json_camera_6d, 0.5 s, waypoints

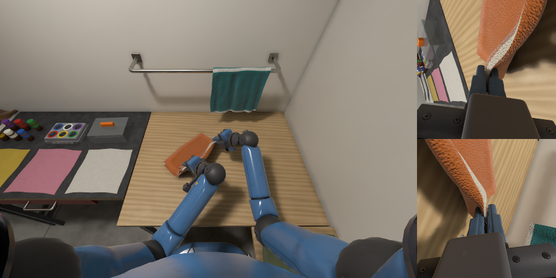R 40 5 839, -54 0 84, -48 -82 -31, 7. L -99 119 749, -54 0 84, 47 82 31, 8. Base. Head 0 52. Camera 1416, 0 -62 -79
{"right": {"position": [0.040, 0.005, 0.839], "rotation": [-0.696, 0.568, -0.441, -0.478, -0.823, -0.306], "gripper": 0.007}, "left": {"position": [-0.099, 0.119, 0.749], "rotation": [0.694, -0.566, 0.446, 0.475, 0.825, 0.307], "gripper": 0.008}, "base": [0.000, 0.000, 0.000], "head": [0.001, 0.906]}

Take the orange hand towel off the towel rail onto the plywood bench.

{"right": {"position": [0.067, 0.052, 0.856], "rotation": [-0.696, 0.567, -0.441, -0.461, -0.823, -0.331], "gripper": 0.006}, "left": {"position": [-0.072, 0.166, 0.767], "rotation": [0.693, -0.569, 0.443, 0.463, 0.822, 0.332], "gripper": 0.008}, "base": [0.000, 0.000, 0.000], "head": [0.001, 0.905]}
